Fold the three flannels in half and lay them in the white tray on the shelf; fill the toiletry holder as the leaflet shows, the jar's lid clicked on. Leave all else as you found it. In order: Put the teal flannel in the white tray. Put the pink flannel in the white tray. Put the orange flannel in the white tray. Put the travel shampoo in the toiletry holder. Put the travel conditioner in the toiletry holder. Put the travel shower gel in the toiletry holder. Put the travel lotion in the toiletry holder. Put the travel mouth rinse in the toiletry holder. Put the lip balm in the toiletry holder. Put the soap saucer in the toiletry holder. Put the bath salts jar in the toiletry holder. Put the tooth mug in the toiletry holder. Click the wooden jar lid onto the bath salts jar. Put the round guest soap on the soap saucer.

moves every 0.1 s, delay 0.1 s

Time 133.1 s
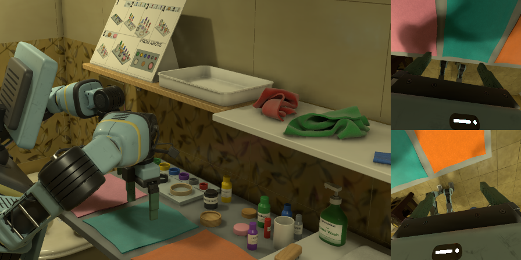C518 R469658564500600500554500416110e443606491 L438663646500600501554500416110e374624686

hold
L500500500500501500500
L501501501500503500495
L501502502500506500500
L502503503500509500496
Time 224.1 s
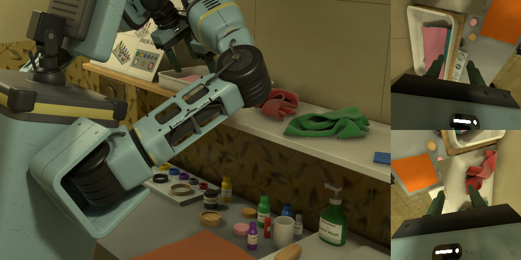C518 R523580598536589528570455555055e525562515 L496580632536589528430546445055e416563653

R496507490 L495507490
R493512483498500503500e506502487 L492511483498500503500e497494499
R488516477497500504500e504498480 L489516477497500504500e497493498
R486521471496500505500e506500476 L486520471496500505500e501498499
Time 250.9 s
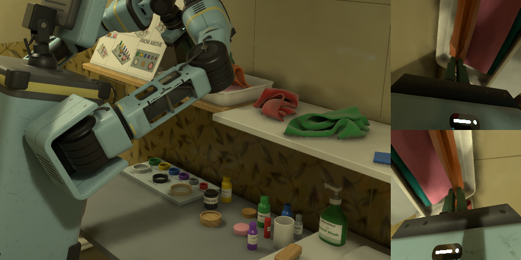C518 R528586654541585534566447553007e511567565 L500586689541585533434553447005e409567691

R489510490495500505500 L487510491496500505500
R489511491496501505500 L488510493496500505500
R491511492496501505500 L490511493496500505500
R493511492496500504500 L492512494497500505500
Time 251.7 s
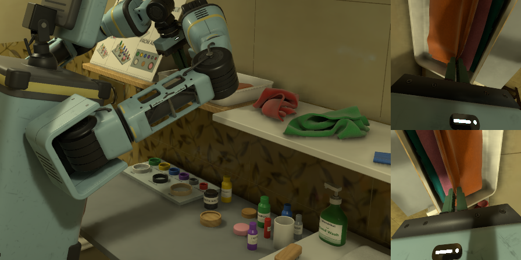C518 R520595649531592526571460557007e513571563 L493595682531592525429540443005e408571694

R499503498
hold
hold
R498500498 L497500498
R496500496 L496500497
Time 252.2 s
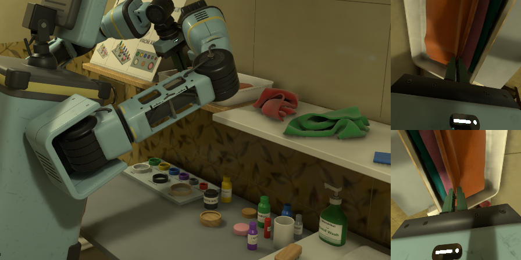C518 R520596648531592526571460558007e514572562 L493596682531592525428540443005e408572695

L497500498
L498500499
hold
hold
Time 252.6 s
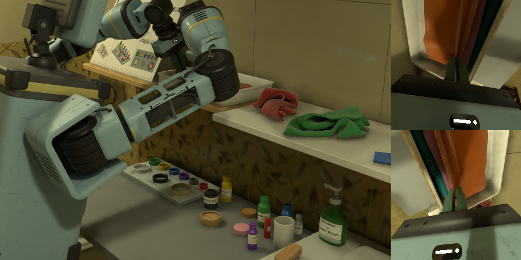C518 R519596647531592525571460558007e514572562 L491596681531592525428540443005e407572695

R500500500499500501512 L500500500499500501514
hold
L500500500500500500500
hold
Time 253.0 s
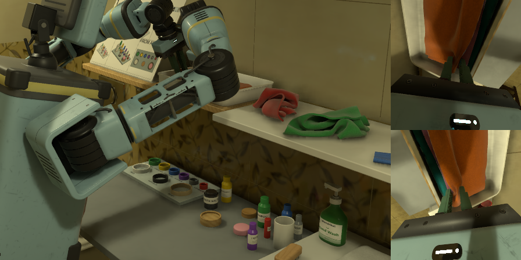C518 R519596647530592525572461558019e514572562 L491596681530592524428539442019e407572695

hold
hold
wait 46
R498498498 L498498499
R497497497500500499500 L497497498
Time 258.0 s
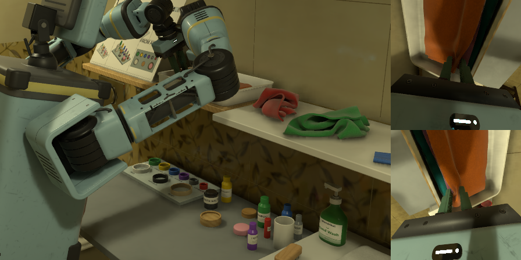C518 R519596647530592525572461558019e514572562 L491596681531592524428539442019e407572695

R496496496 L495496496
R494495495501500499500e500495494 L493495495501500499500
R494494494e500494493 L493494495
R494493494 L493493495e494493500
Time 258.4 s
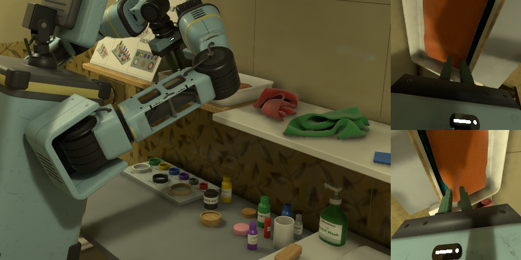C518 R516594645531591526571459557019e514570561 L489594680532591525429541443019e406571695

R494491495500500499500 L494492495501500500500
R493488495501500499504 L494488495501500499504
R492488494501500499500 L493487494500500499500
R492485493501500499518 L492485494501500499518
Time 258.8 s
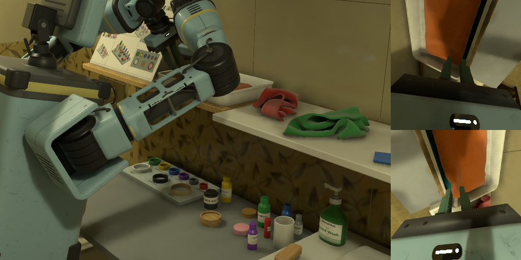C518 R514590643532591526571458557023e513568559 L486590677533591526429542443019e404568695

R492482493501500499500 L491482493502500498500
R491481493501500498508 L491481493501500498525
R492484494501500498500 L492483494501500499500
R494488496501500499500 L494488495501500499500
